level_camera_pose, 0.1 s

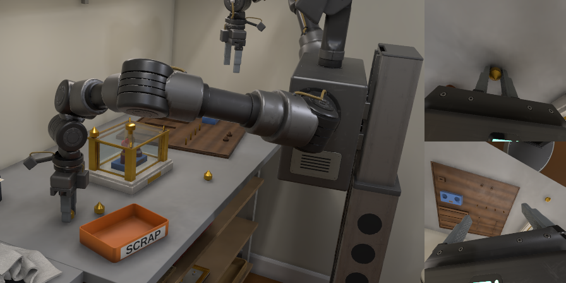R 93 340 1652, 0 100 0, 23 0 -97, 110. L -294 609 1066, 0 100 0, 6 0 100, 25. Base. Camera 1423, 3 35 94, 100 -8 0
R523585663500600500523500403110 L427652516500600500506500600025 B500500500

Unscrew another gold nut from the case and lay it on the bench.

L426650517500600500506500600046
